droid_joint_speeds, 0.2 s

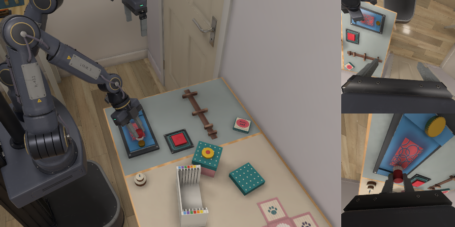R joints -75 45 -73 130 -9 30 83, 362 -241 908, 18 -44 -88, 93 37 0, 26. L joints -34 45 -4 37 -15 109 28, 521 21 1177, 0 0 -100, 0 100 0, 110. Torso joints 480. Base. Camera 101 -877 1794, 35 55 -76, 84 -54 0

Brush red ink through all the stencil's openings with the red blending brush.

[0.01, 0.18, 0.24, -0.29, 0.18, 0.23, 0.11, 1.00, 0.00, -0.01, 0.00, 0.02, 0.00, -0.01, 0.00, 0.00, 0.000, 0.000, 0.000, 0.00]
